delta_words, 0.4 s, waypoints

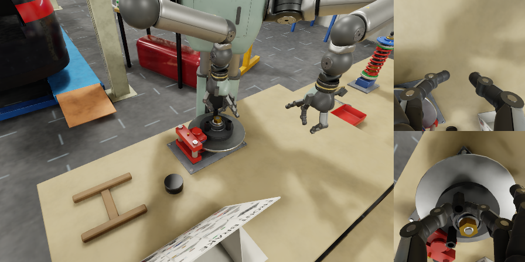R 87 571 767, -1 100 0, 98 1 -19, 16, tips 0 -18 145, 23 78 145, 0 15 146, -23 89 140. L 393 513 604, 1 100 0, 27 0 -96, 28, tips 0 24 145, 23 -102 129, 0 -22 147, -23 -102 129. Base. Camera 707, 1 67 74, 100 -1 0

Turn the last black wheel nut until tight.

R up 7 away 1 ccw 21 open 5t500497500i500501500m500504500r500500500 L right 0t500500501i500500500m500500500r500500500 B500500500
